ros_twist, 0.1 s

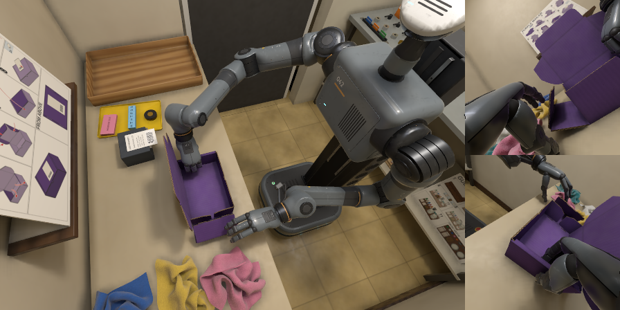R 604 -97 36, 0 -18 -98, 0 98 -18, 4, tips 16 39 123, 25 59 124, 6 60 124, -14 59 121. L 520 198 56, 66 5 -75, -74 -7 -67, 78, tips 17 1 123, 28 -93 125, 6 -94 125, -17 -94 121. Base. Camera 617 345 857, -17 -46 -87, -96 29 4

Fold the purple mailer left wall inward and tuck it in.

right_twist: {linear: {x: 0.000, y: 0.000, z: 0.000}, angular: {x: 0.00, y: 0.00, z: 0.00}}
right_gripper: {position: 0.000}
right_thumb: {thumb_x: 0.000, thumb_y: 0.000, thumb_z: 0.000}
right_index: {index_x: 0.000, index_y: 0.000, index_z: 0.000}
right_middle: {middle_x: 0.000, middle_y: 0.000, middle_z: 0.000}
right_ring: {ring_x: 0.000, ring_y: 0.000, ring_z: 0.000}
left_twist: {linear: {x: 0.001, y: 0.001, z: -0.017}, angular: {x: 0.00, y: 0.00, z: 0.00}}
left_gripper: {position: 0.078}
left_thumb: {thumb_x: 0.000, thumb_y: 0.000, thumb_z: 0.000}
left_index: {index_x: 0.000, index_y: 0.000, index_z: 0.000}
left_middle: {middle_x: 0.000, middle_y: 0.000, middle_z: 0.000}
left_ring: {ring_x: 0.000, ring_y: 0.000, ring_z: 0.000}
cmd_vel: {linear: {x: 0.000, y: 0.000}, angular: {z: 0.00}}
